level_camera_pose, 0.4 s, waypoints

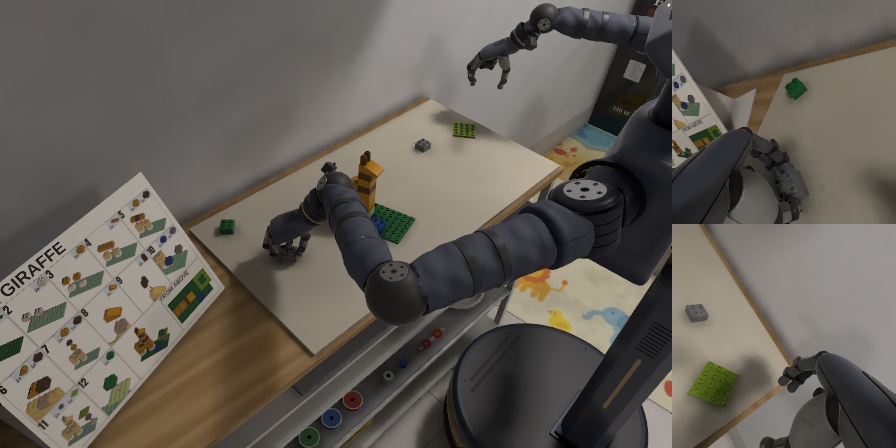R 434 756 1361, 0 100 1, -94 0 33, 60, tips 15 9 124, 23 84 125, 6 84 125, -10 40 66, -22 39 59. L -102 860 798, 0 100 0, 100 0 -5, 26, tips 15 -25 124, 23 -66 125, 6 -66 125, -9 -40 63, -21 -39 56. Camera 889, 0 70 72, 100 0 0
R609689590500600501406500533060t500500500i500500500m500500500r500500500l500500500 L475715450500600500600500495026t500500500i500500500m500500500r500500500l500500500

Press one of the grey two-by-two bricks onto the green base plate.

R608689590500600501406500533060r500500499 L480708449500600500600500495011t503472491i498515496m500514495r500500496l500500498
